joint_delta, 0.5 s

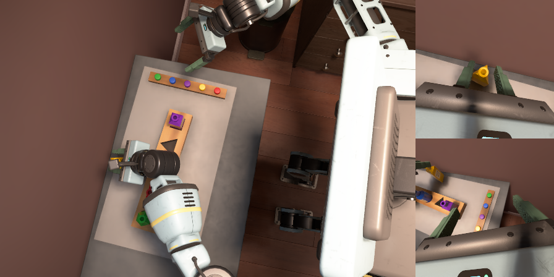R joints 105 67 -62 114 -108 61 22, 595 -295 207, 64 30 -70, 42 -91 0, 110. L joints 126 9 -108 71 -129 60 82, 738 39 120, 74 3 -67, 3 -100 -1, 41. Torso joints 333. Base. Camera 453 90 1076, 4 -17 -98, -98 -19 -1

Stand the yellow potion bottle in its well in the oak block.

L488498496497488496507490 B500500500
